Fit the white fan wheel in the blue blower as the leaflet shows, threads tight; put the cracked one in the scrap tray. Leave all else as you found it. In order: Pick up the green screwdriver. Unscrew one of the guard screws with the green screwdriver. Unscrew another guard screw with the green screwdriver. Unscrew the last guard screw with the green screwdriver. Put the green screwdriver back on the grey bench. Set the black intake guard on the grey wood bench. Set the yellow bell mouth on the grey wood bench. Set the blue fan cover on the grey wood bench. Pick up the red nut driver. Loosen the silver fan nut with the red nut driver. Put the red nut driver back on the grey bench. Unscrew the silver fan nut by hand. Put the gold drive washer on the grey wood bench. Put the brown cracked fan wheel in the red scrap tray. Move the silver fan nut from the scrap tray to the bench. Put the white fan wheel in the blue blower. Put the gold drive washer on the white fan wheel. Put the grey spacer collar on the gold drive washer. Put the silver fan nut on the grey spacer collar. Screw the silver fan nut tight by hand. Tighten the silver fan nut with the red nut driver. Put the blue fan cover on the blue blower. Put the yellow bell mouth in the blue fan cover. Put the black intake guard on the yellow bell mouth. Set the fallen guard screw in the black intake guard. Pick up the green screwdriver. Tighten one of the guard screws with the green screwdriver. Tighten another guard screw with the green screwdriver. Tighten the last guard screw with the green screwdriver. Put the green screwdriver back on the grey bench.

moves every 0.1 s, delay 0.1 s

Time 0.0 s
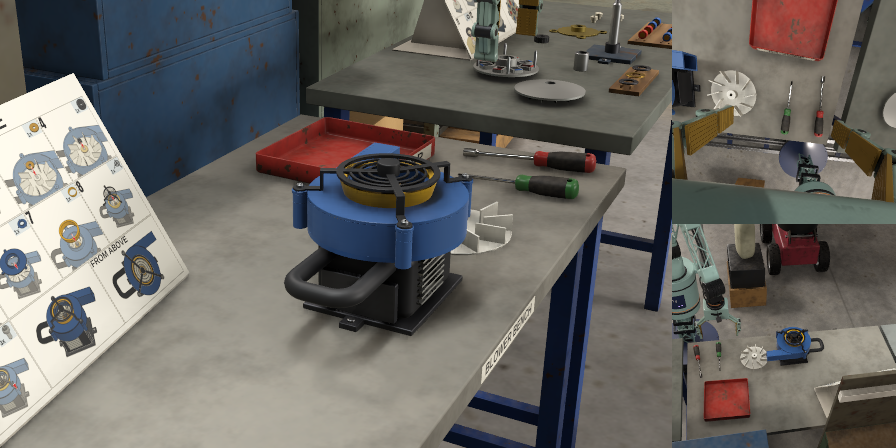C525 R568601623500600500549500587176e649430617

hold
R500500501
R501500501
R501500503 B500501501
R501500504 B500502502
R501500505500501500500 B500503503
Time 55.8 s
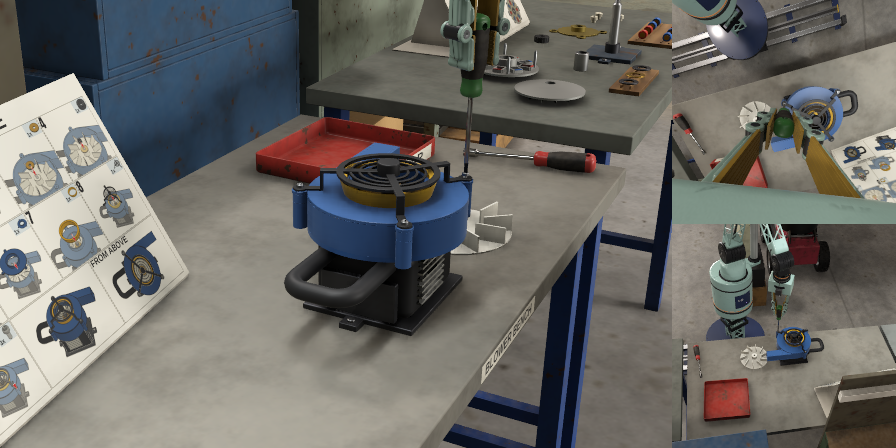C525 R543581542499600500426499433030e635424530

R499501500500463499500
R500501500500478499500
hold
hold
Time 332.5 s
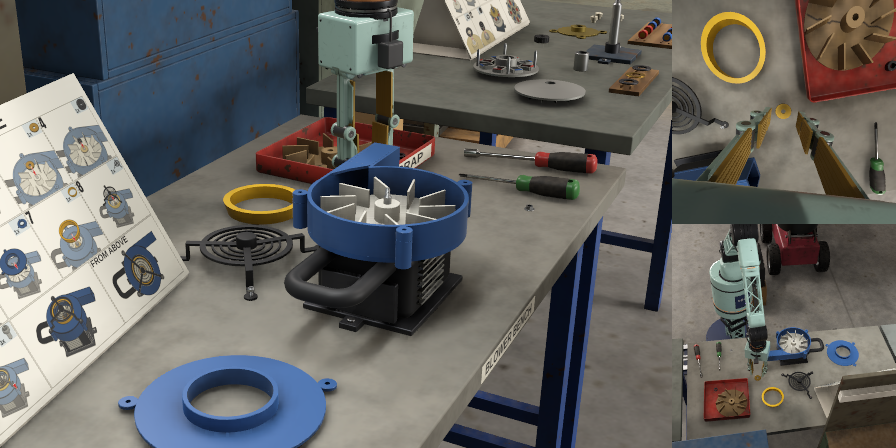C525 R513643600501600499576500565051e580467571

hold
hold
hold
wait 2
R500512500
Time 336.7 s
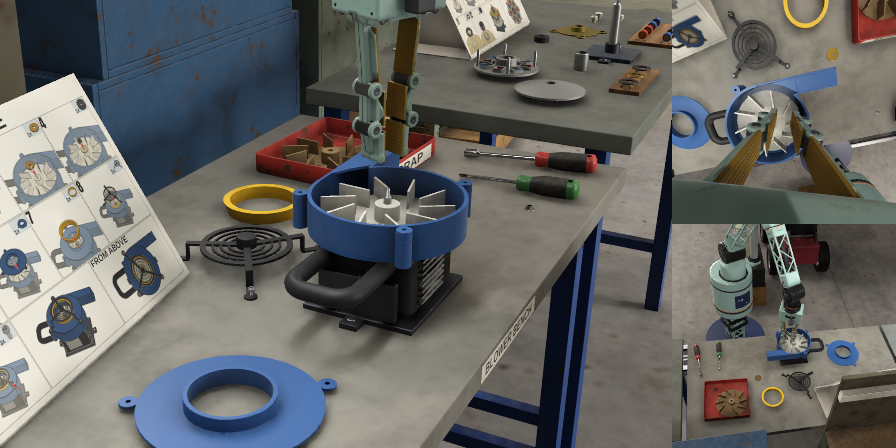C525 R516611542499600502576499565028e599442532

R501516481
R500514494
R500506498
hold
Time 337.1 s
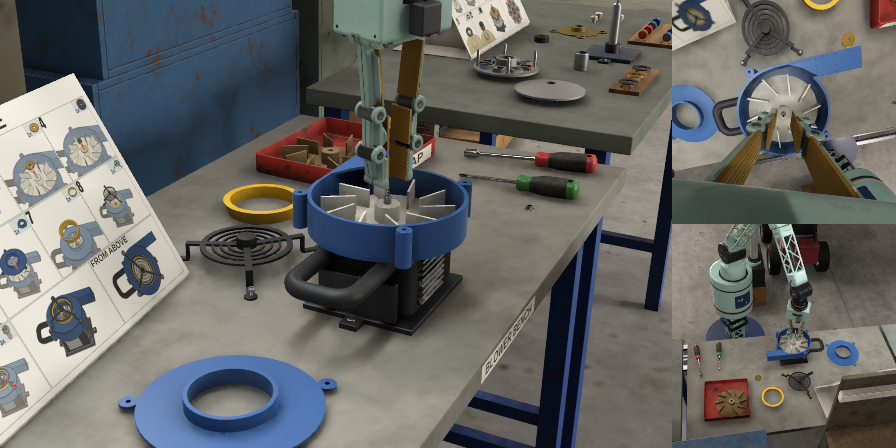C525 R517615532500600501576499565028e597443527

hold
hold
hold
hold
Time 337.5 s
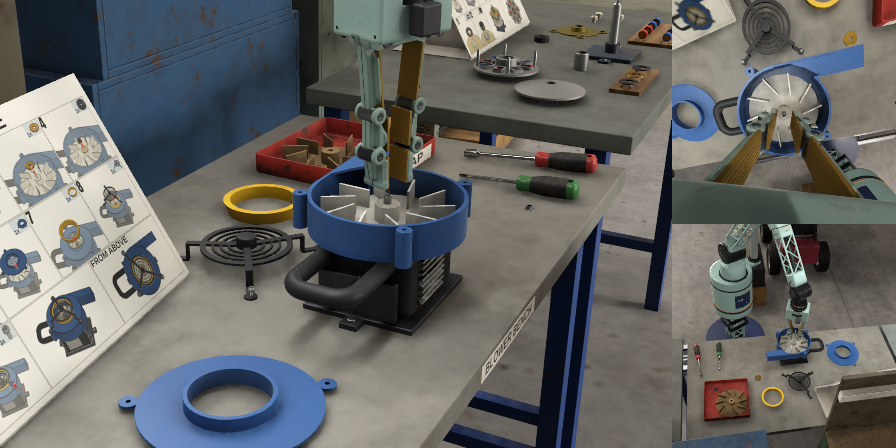C525 R517615532500600500576500565028e597443527

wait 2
R499496513500500500524
R498493528
R497494544
R497498551
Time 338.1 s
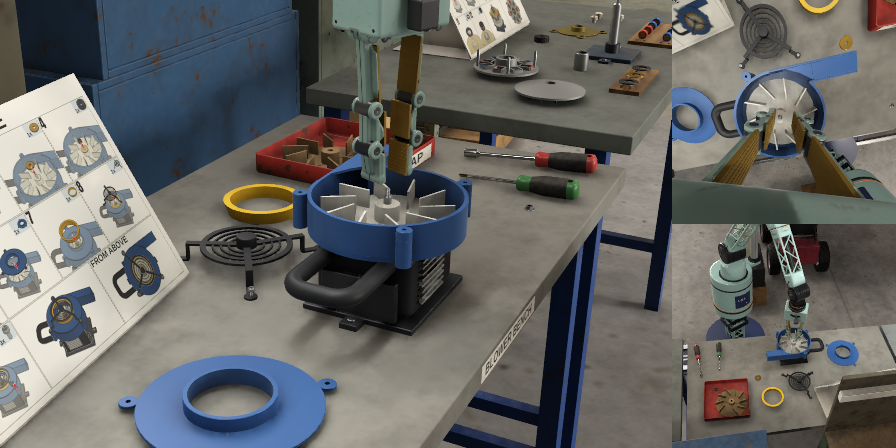C525 R516614537500600500576500565040e597443530

R496500555
R496500556
R496501556
R496502556
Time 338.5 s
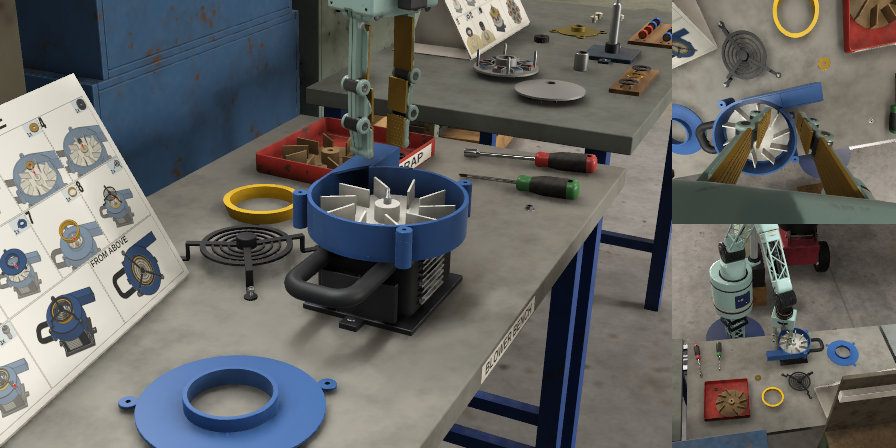C525 R515613559500600499576501565052e597445542

R496503556
R496504555
R497507555
R496512552
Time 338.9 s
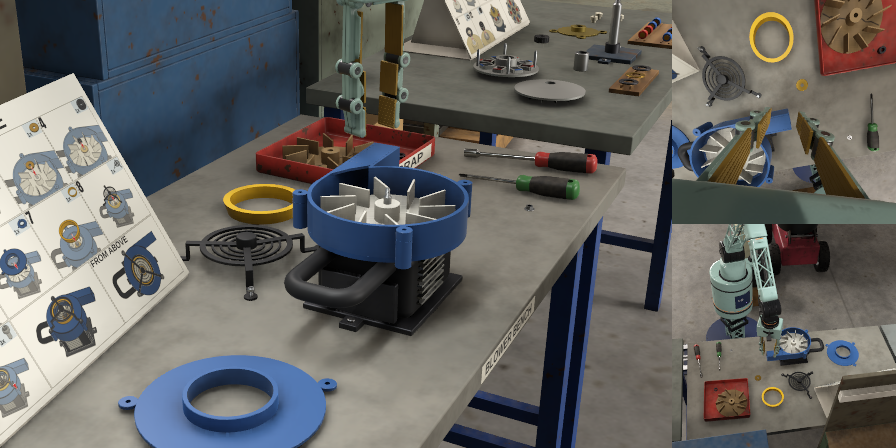C525 R514614582500600498576501565052e595448555

R497527539
R498543524
R499553510
R499552503
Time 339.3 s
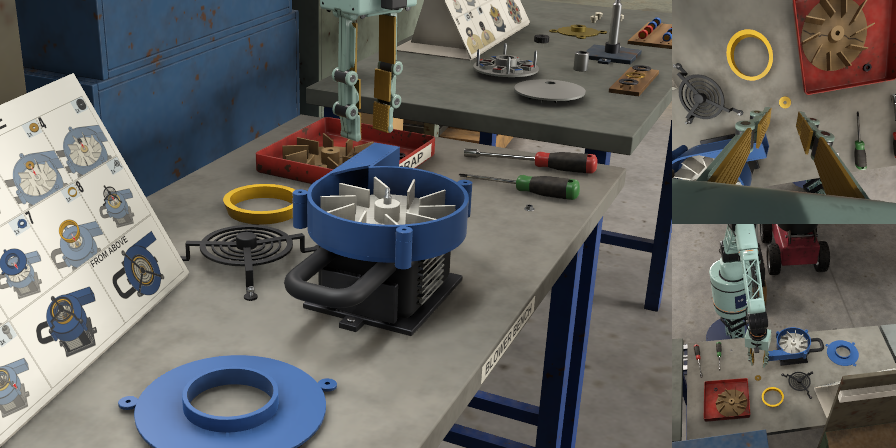C525 R513624599500600498576501565052e590456567

R500544499
R500533499
R501517499
R500506499
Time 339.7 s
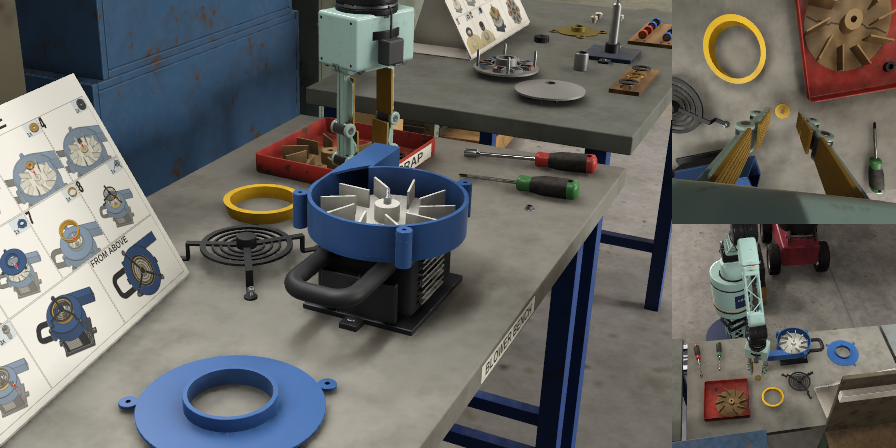C525 R513642600501600499576500565052e581466571

hold
hold
hold
hold
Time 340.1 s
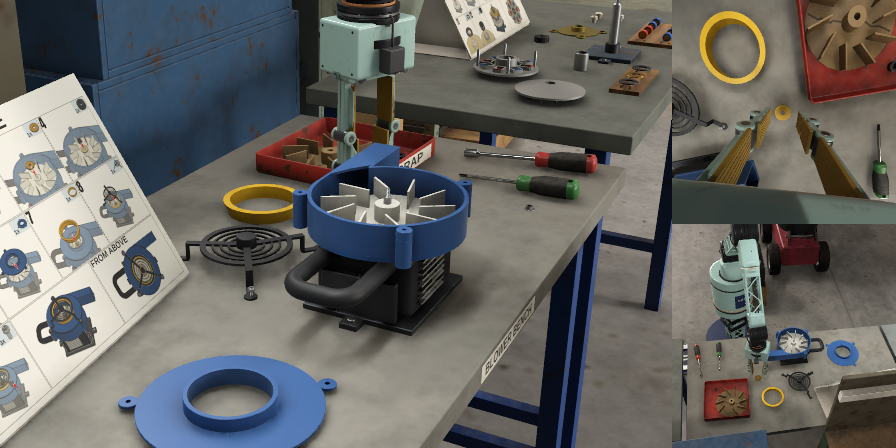C525 R513644600500600500576500565052e580466570

hold
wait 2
R500511499500500500494
R499521499
R499524499
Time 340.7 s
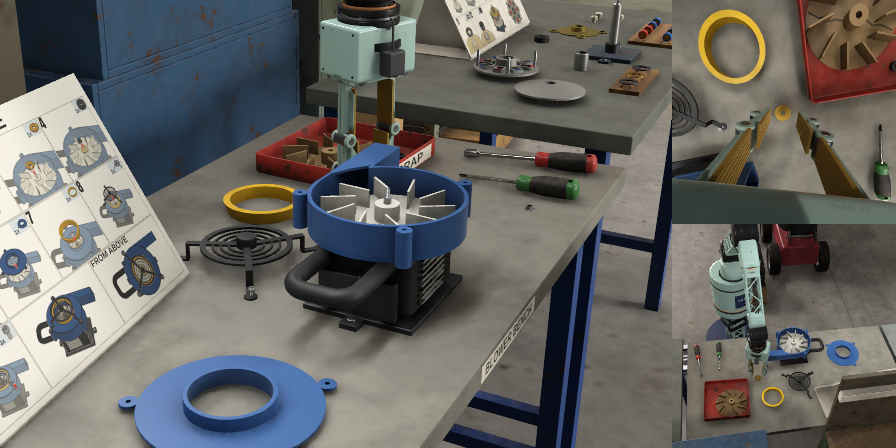C525 R513646599500600500576500565052e579467571

R500517499
R500509499
R500507499
R500504500
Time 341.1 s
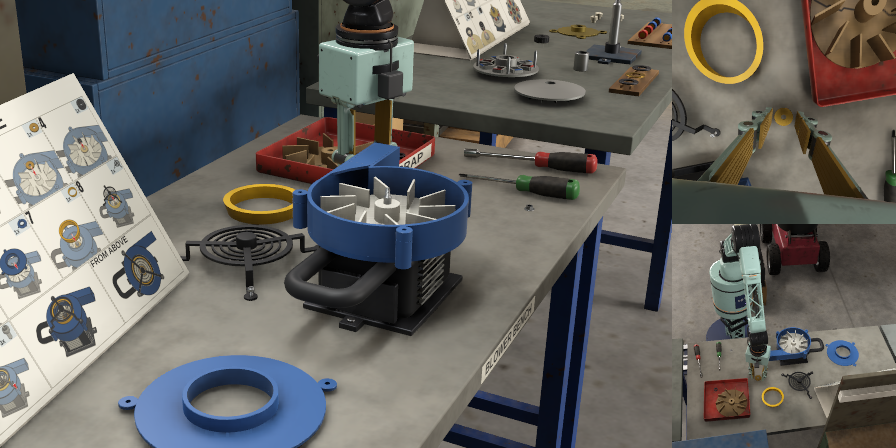C525 R513653599500600500576500565046e576472572

hold
hold
R500501500500500500484
hold
hold
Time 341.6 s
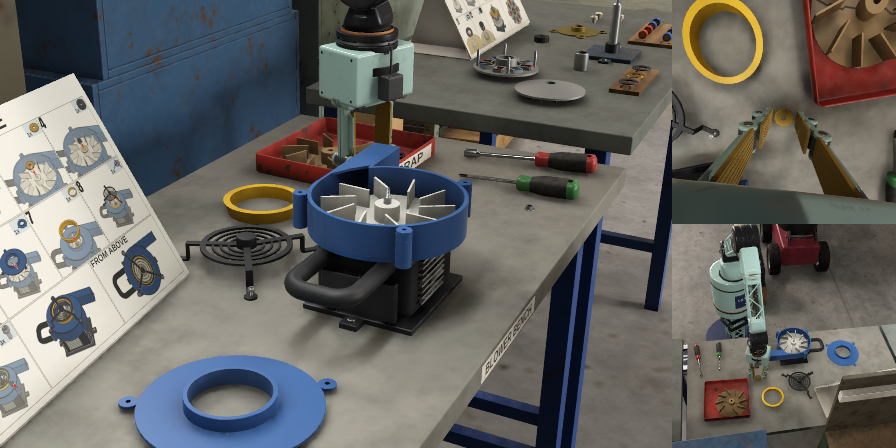C525 R513654599500600500576500565046e575472572

hold
hold
hold
R500500500500500500492
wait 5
R500499500
R500497500
R500494500
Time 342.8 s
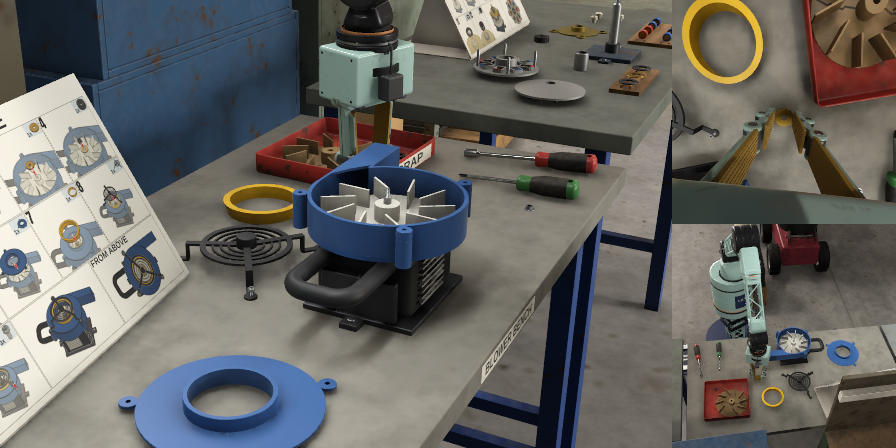C525 R513654599500600500576500565036e575472572

R500490500
R500480500
R500477499
R500484499
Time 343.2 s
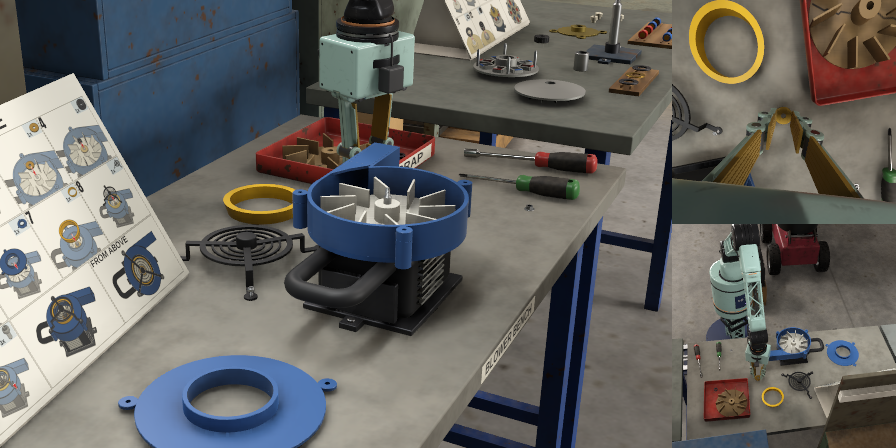C525 R513649599500600500576500565028e577469571

hold
R500502501500500499503
hold
hold
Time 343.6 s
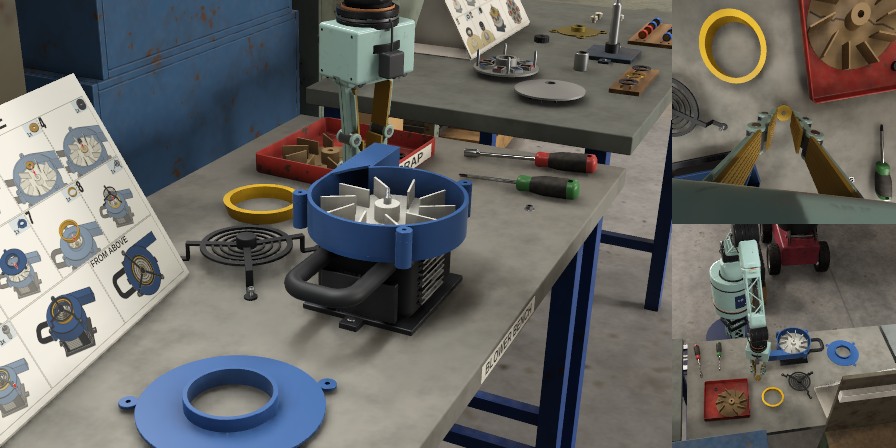C525 R513645599500600500576500565028e579467570

R500500500500500500515
R500502500
R500512500
R500521500
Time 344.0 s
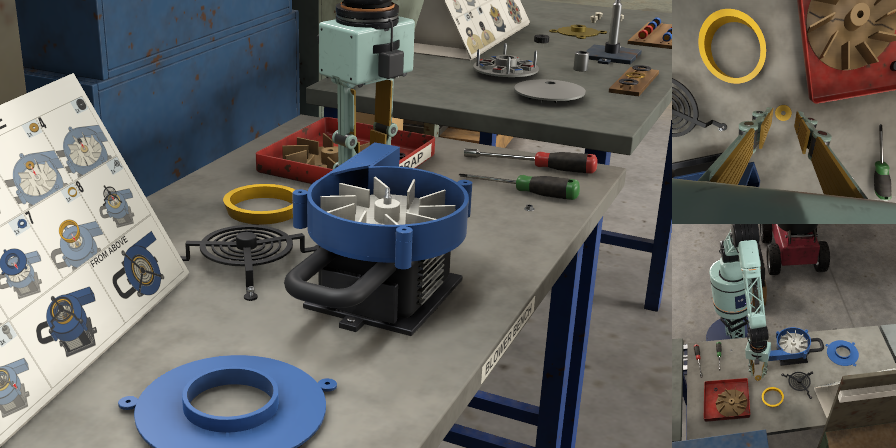C525 R513645599500600500576500565046e579467570

R500521501
R500513501
R500507500
R500506499
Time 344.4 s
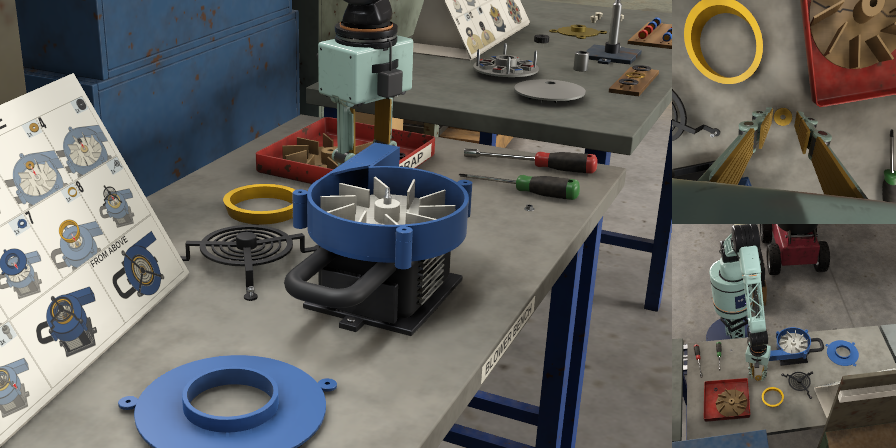C525 R513653600500600500576500565046e575472572

R500504500
R501503500
hold
hold
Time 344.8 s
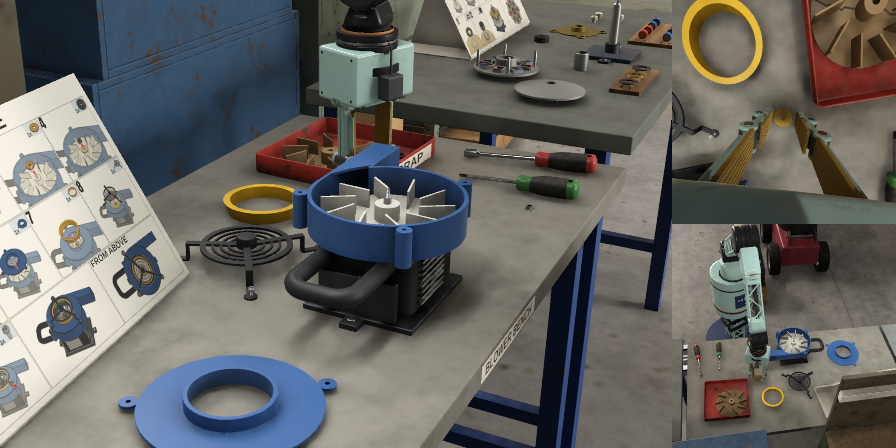C525 R513654599500600500576500565045e575472572

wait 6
R500502499500500500490
R500502499500500500490
R500502500500500500490
R500502500500500500496
hold
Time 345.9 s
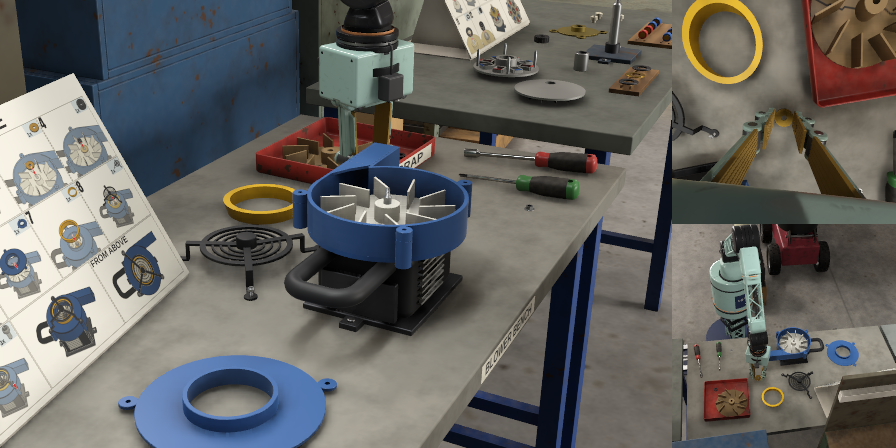C525 R513654599500600500576500565037e575472572

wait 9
R500501500
hold
R500500500
hold
R500499500
hold
R500498500
R500499500
R500499500
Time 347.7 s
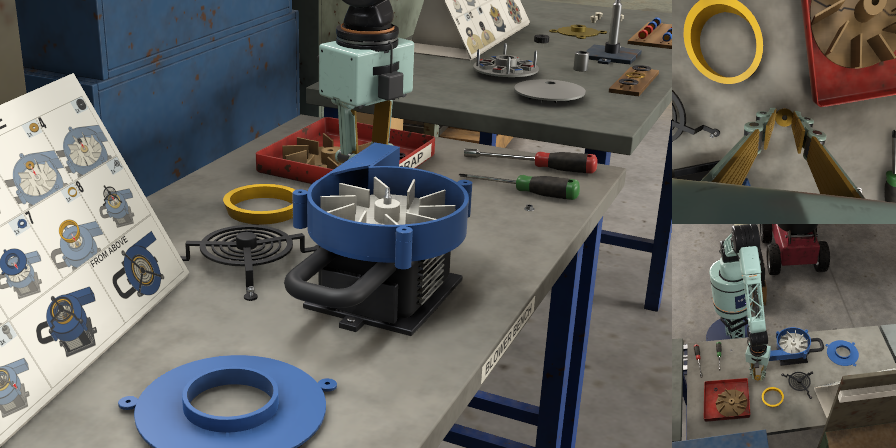C525 R513653599500600500576500565033e575472572

R500498500
R500497500
hold
hold
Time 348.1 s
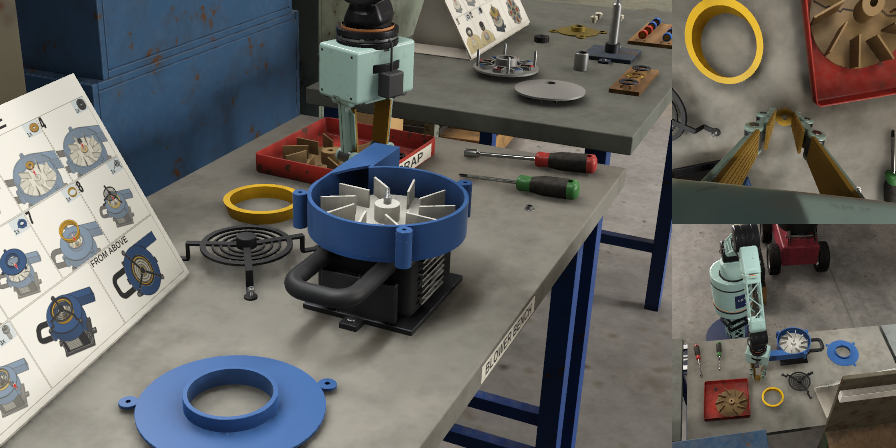C525 R513652599500600500576500565033e576471572

R500500500500500500511
hold
R500499500
hold
hold
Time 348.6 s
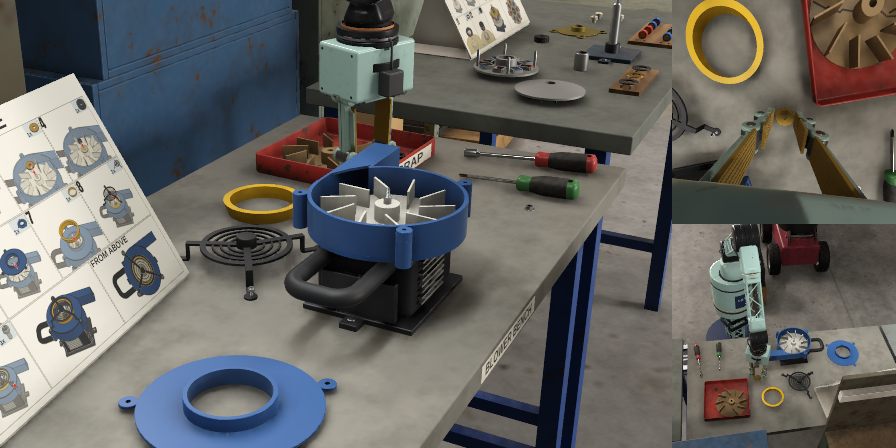C525 R513652599500600500576500565044e576471572

R500500500500506500500
R500500500500514500500
R500500500500522500500
R500500500500527500500
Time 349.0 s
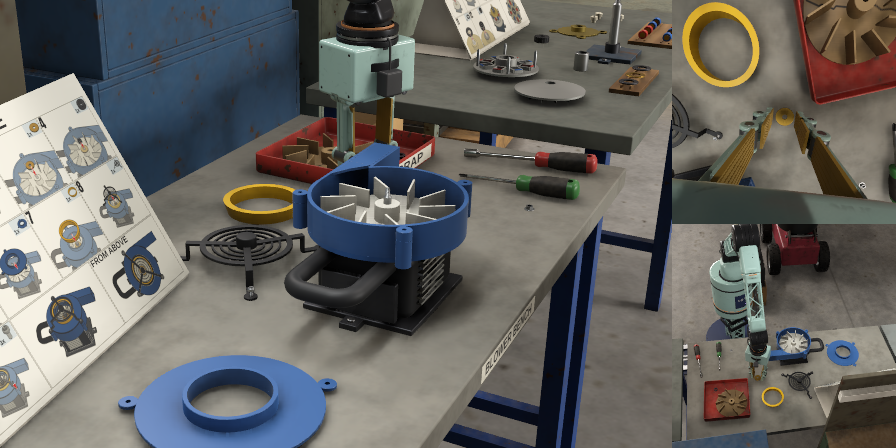C525 R513652599500600500582500558044e576471572

R501500501500530500500
R501500501500530500500
R501500501500530500500
R500500500500528500500
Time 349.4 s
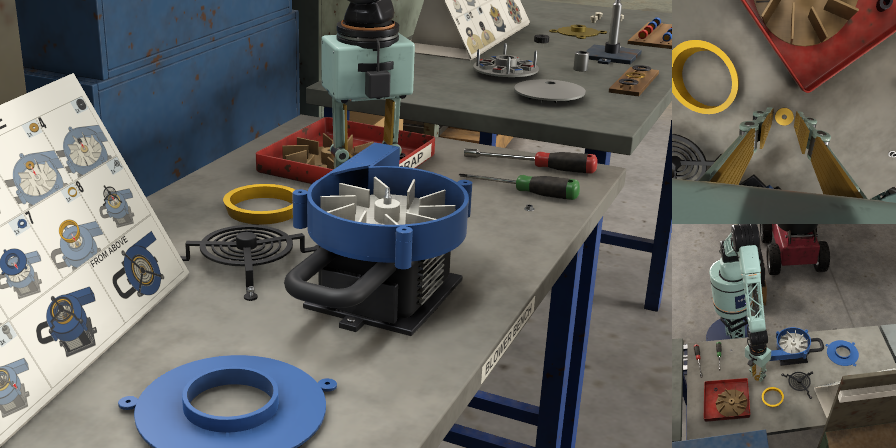C525 R513652600500600500598500520044e576471572

R500501500500523500500
R500502500500516500500
R500504500500508500500
R500506500500503500491
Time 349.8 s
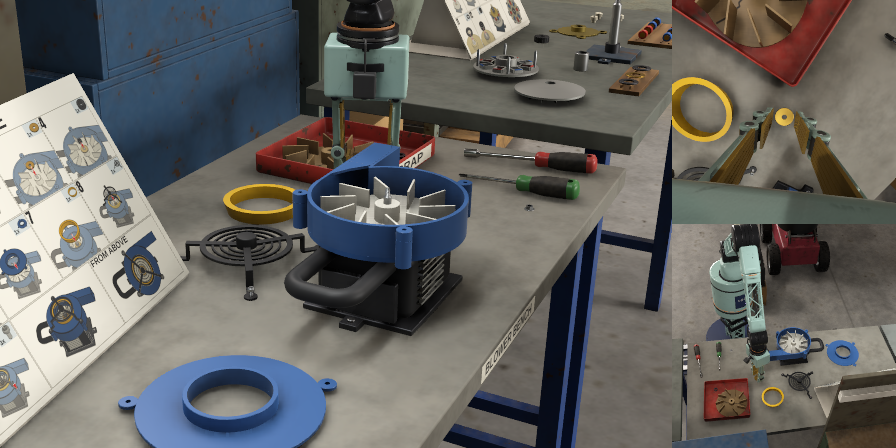C525 R513652600500600500599500486044e576471572

R500505500
hold
R500502500
hold
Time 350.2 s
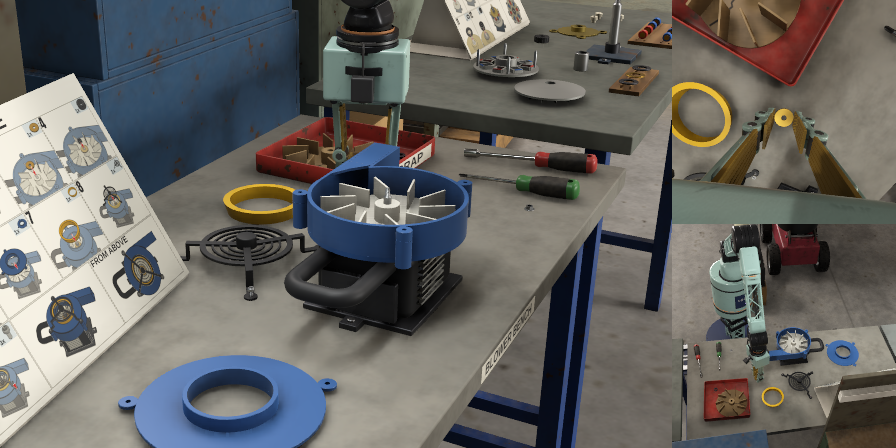C525 R513654600500600500599500483037e575472572

R505502499
R511502498
R517501497
R518501498
R519501498
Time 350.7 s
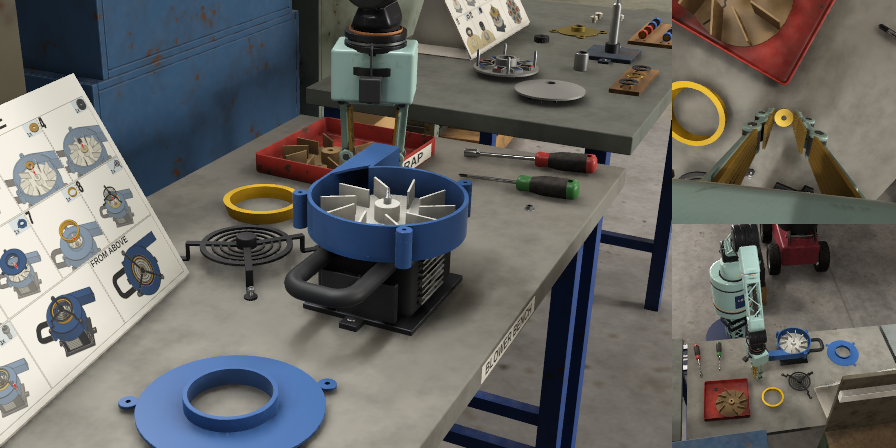C525 R517654599500600500599500483037e577471572

R519502498
R519502497
R519501497
R519501497
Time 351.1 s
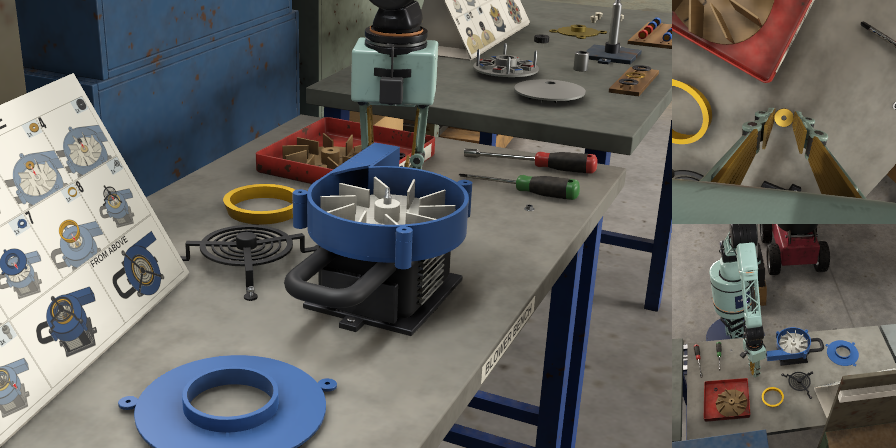C525 R524654598500600500599500483037e580468572

R517501498500500500509
R512501498
hold
hold
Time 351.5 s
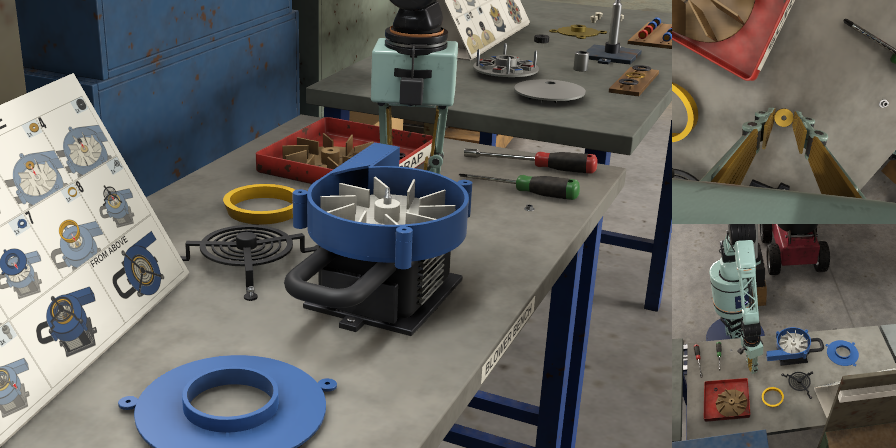C525 R531654597499600500599501483038e582465573

hold
R499496500
R499489500
R499484500
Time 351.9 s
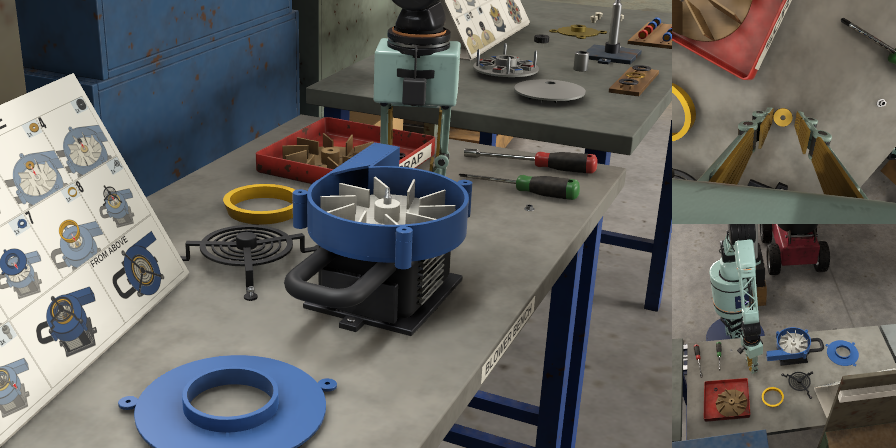C525 R531653597500600500599500483046e582465573

R500485500
R500491500
R500496500
hold
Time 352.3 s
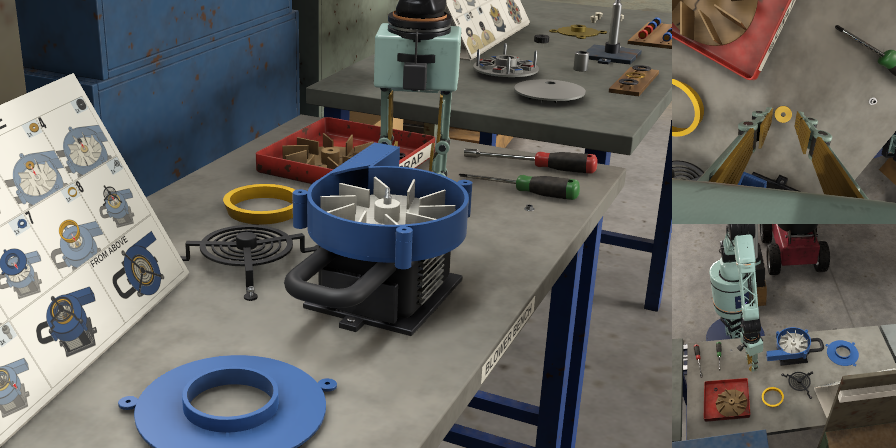C525 R531648597499600500599501483046e586461571

hold
hold
hold
hold
R500500500494503501500
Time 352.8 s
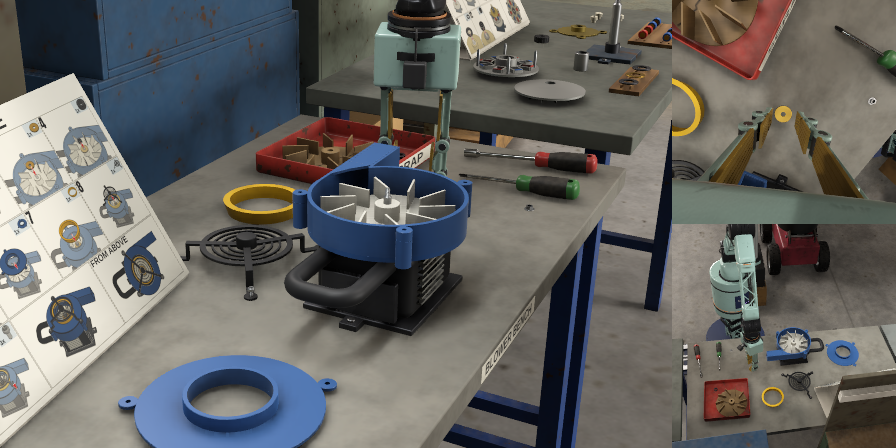C525 R531648597500600500599500483046e586461571

R500500500487507503500
R500500501483510505500
R499499500481511507500
R499499500479511507500
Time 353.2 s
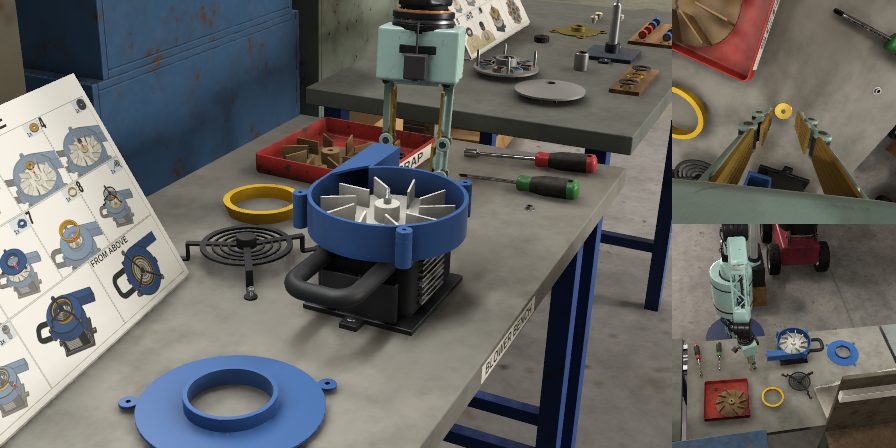C525 R531648596495599485596501473046e588463578

R499499500477512508500
R499500501476513509500
R499501502475512510500
R500502504475510512500
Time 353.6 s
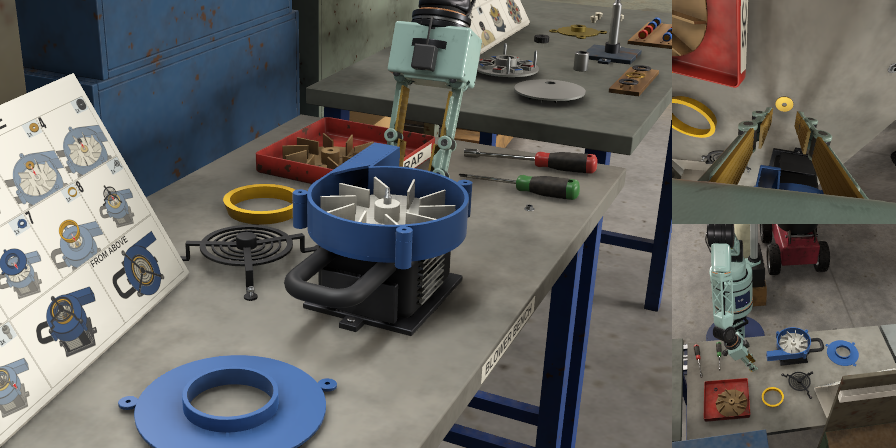C525 R531647596480589459590500457046e592468594

R502505505474509514500
R504505506474508516500
R503506507475508516500
R503506506477507515500
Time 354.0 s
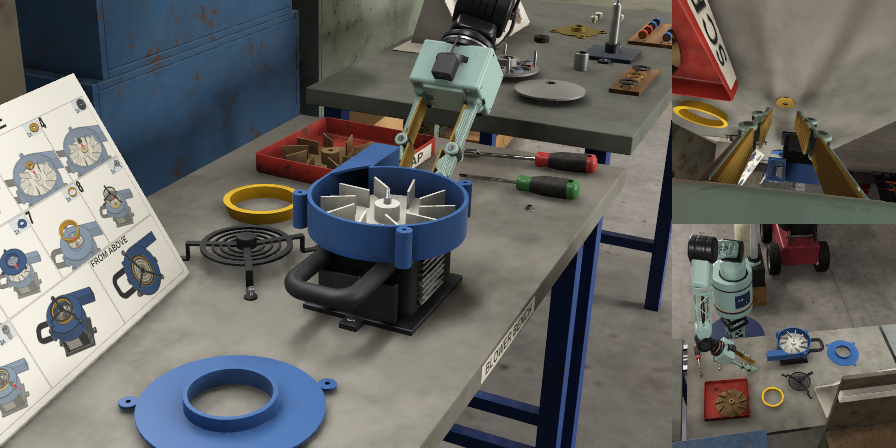C525 R532649598460566437585500447046e596482616

R503505505481506512500
R502506504486504509500
R502505502
R501507501497501503500
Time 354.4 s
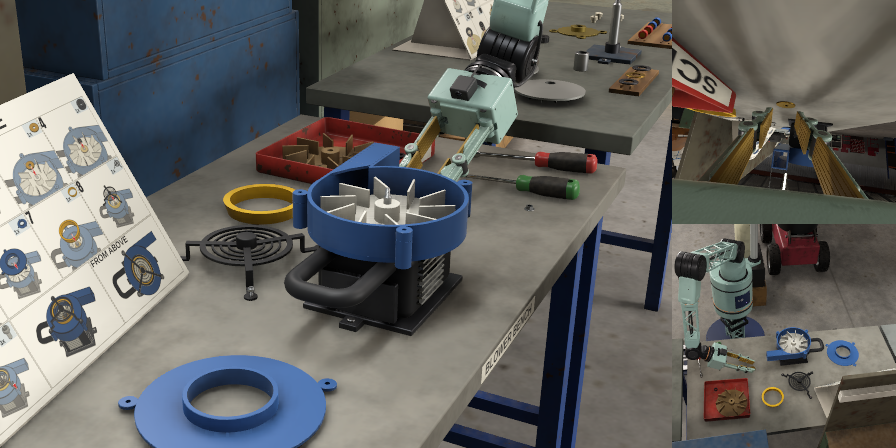C525 R533651599447544427581500441046e599500633

R500507500
R500506500
R500503499
hold
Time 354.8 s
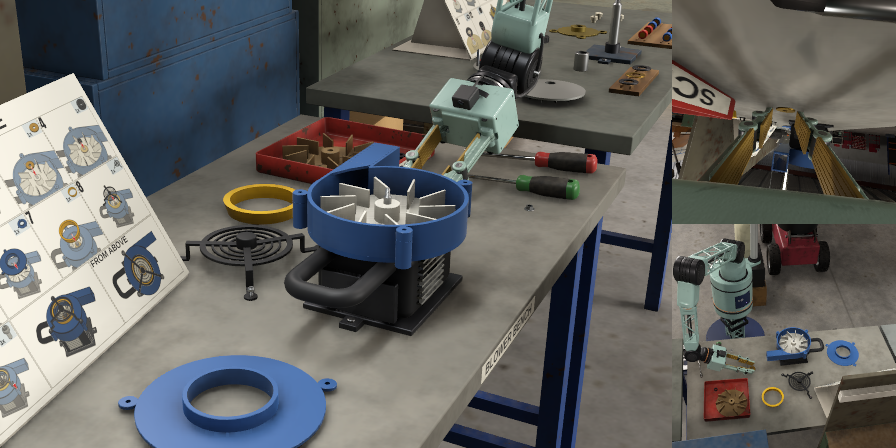C525 R533654600446542427580500441046e598504636

R500501500500500499500
hold
hold
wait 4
R500501500500500500490
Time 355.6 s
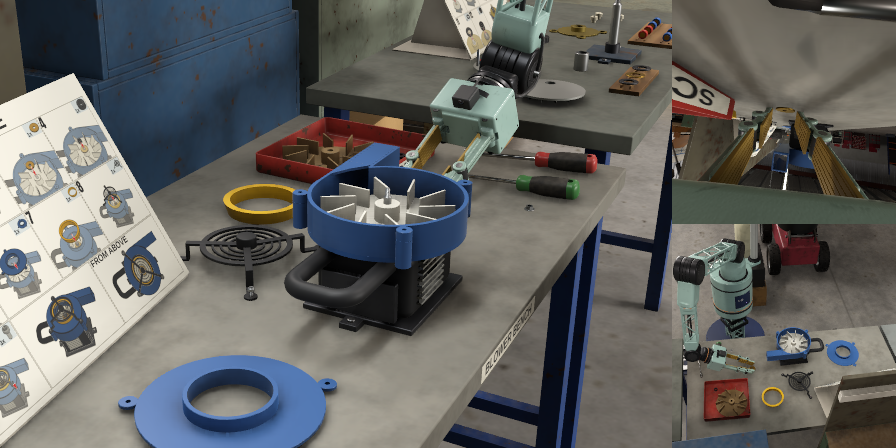C525 R533654599446542427580500441046e598504636

R500501500500500500490
R500501500500500499490
R500501499500500499493
hold
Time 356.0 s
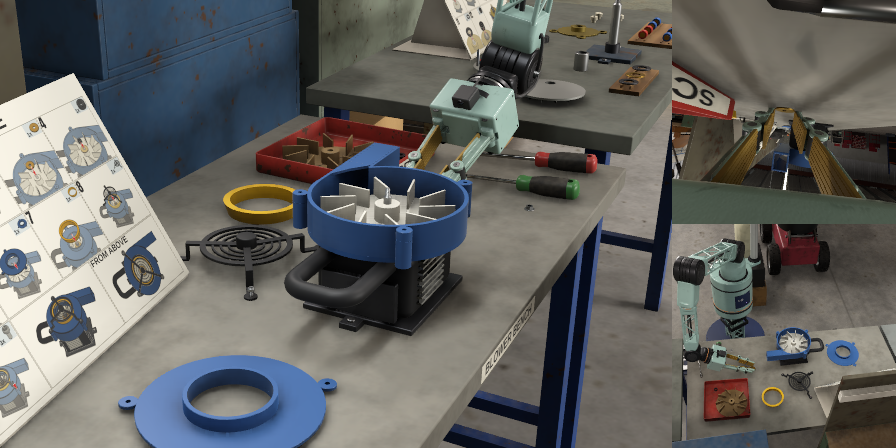C525 R533654600446542427580500440037e598505636

hold
hold
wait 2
R500500500
hold
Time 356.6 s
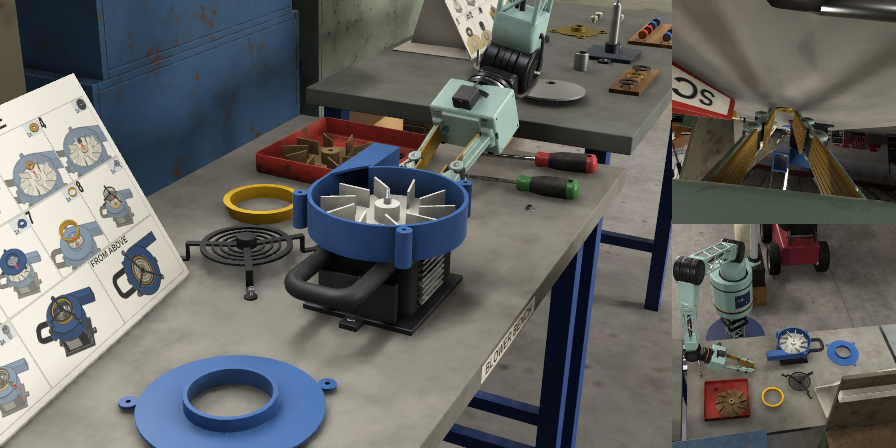C525 R533654600446542427580500440037e598504636

R500499499
R500498499
hold
R500498500
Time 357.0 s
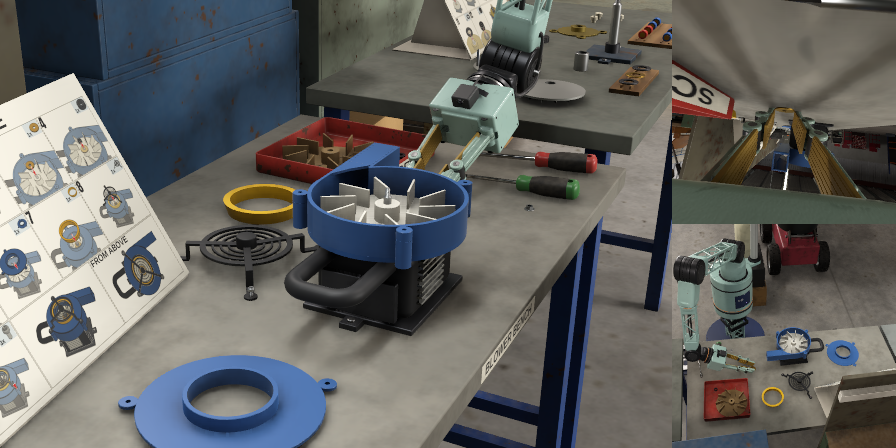C525 R533653599446542427580499440037e598504636

R500497500
R500496500
R500496500
R500496500
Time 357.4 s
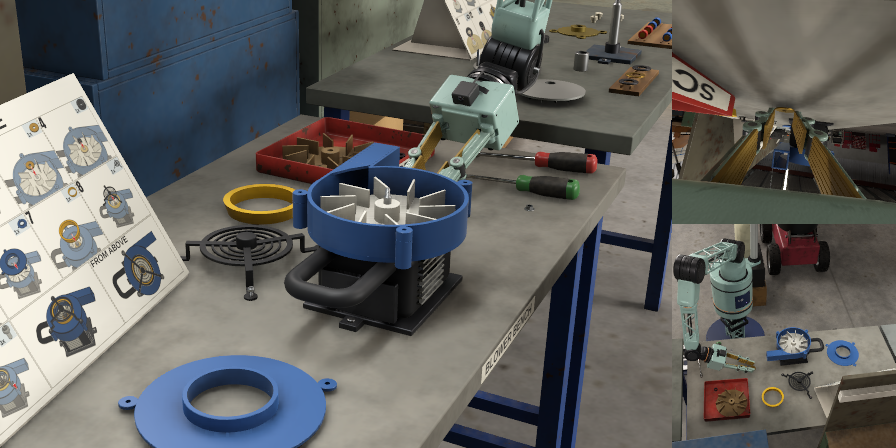C525 R533652599446542427580499440037e599503635

R500496500
R500497501
hold
R500500500
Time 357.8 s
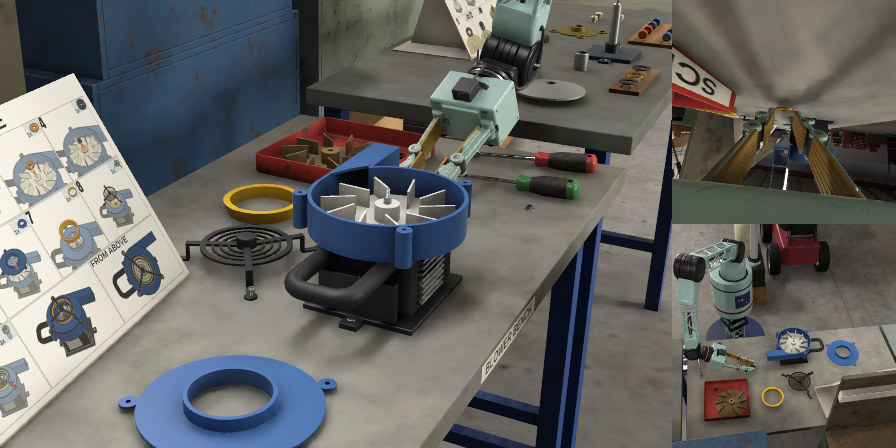C525 R533651599446542427580499440037e599501635

hold
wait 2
R500492500
R500483500
R501473500501499500500
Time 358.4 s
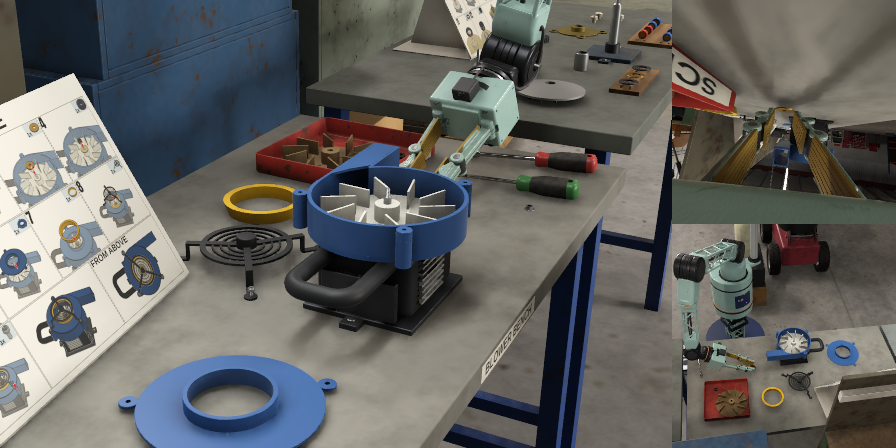C525 R533650599446542427580499440037e599501635

R500466500500498500500
R501460499
R500458499499498500500
R500457499499498501500
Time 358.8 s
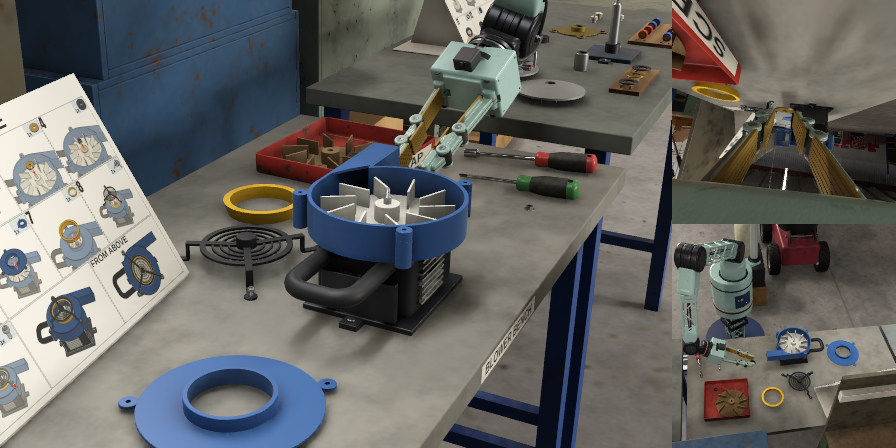C525 R533636599447543427581499441037e603489629

R500457497
R499459491499498501500
R497464483499498501500
R494476472499497500500
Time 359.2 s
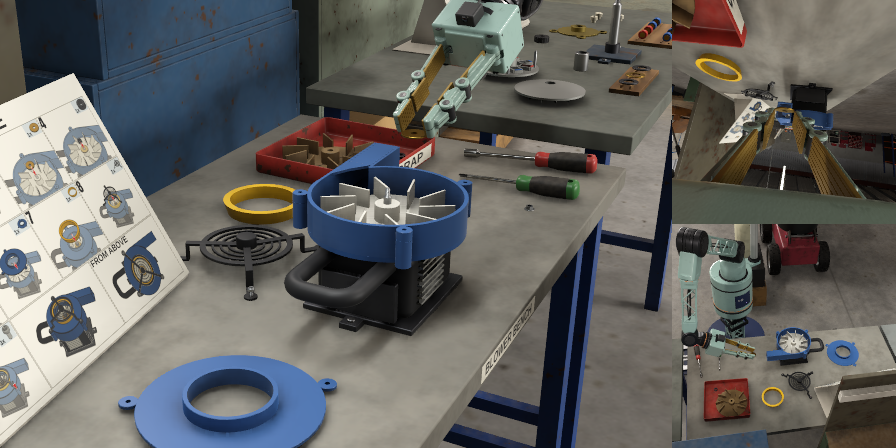C525 R533619598448543426582500442037e609475621

R492488463498496500500
R491497458
R491500458499497501500
R492500458499497501500
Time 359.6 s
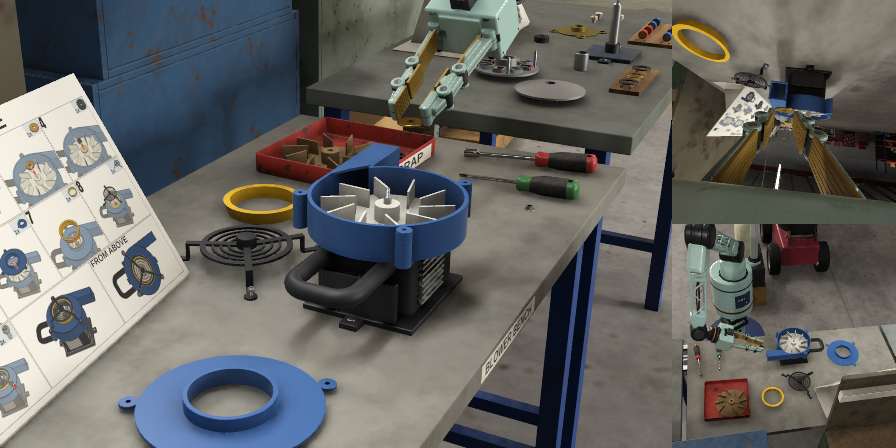C525 R529612584451543424584499446037e606469611

R491501458500497500500
R491500458
R491500457500498500500
R491500458500497500500
